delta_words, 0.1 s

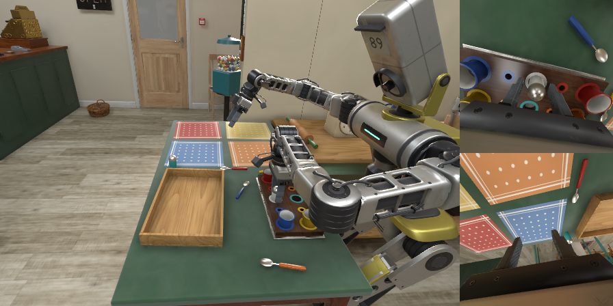R 21 383 1032, -47 88 -6, 11 0 -99, 60. L 177 496 671, 0 100 0, -8 0 100, 50. Base. Camera 543, 2 46 89, 100 -4 0

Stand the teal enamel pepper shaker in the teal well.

R left 13 down 3 near 14 tipleft 2 close 3 L up 15 near 1 B500500500
